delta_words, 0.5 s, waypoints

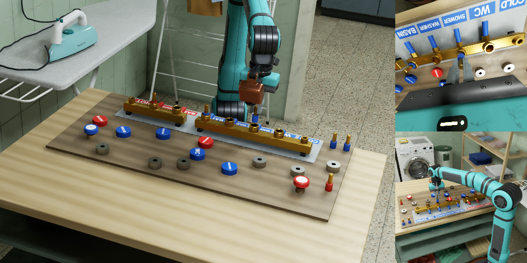R 230 872 1748, 0 100 1, 93 0 -36, 10. Base. Camera 1004, 3 48 88, 100 -6 0

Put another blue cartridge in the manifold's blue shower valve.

R down 33 near 1 tipaway 0 close 10 B500500500
